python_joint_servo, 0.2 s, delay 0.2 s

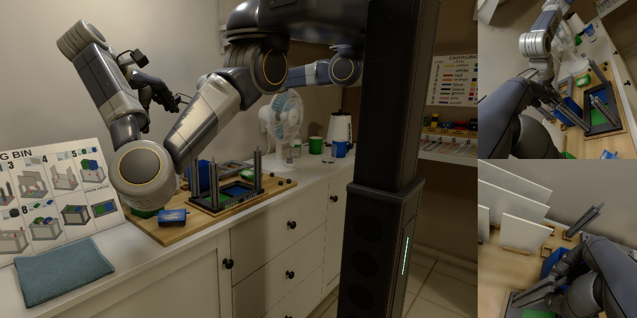R joints 0 84 -92 82 55 -86 104, 492 83 200, -11 16 -98, 94 -30 -16, 22, tips 13 31 125, 22 61 127, 4 75 125, -12 76 121, -27 78 109. L joints 85 60 -48 106 117 -103 -46, 341 286 354, 10 -30 -95, -29 90 -31, 96, tips 15 12 123, 21 -106 124, 4 -106 125, -13 -107 122, -28 -104 102. Torso joints 667. Base. Camera -317 658 449, 69 -67 -27, -70 -71 -2
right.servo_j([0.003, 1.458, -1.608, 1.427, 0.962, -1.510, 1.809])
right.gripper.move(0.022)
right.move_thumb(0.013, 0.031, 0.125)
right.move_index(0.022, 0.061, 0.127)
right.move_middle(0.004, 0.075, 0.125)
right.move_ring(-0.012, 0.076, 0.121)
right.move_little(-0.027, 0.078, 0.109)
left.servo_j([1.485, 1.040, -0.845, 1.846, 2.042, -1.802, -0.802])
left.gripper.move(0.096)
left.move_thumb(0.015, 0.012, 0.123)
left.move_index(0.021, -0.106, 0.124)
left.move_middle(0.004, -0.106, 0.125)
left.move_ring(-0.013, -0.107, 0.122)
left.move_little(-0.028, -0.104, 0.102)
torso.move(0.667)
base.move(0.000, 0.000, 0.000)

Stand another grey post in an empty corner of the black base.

right.servo_j([0.017, 1.446, -1.618, 1.438, 0.938, -1.498, 1.824])
right.gripper.move(0.008)
right.move_thumb(0.017, 0.046, 0.120)
right.move_index(0.021, 0.047, 0.122)
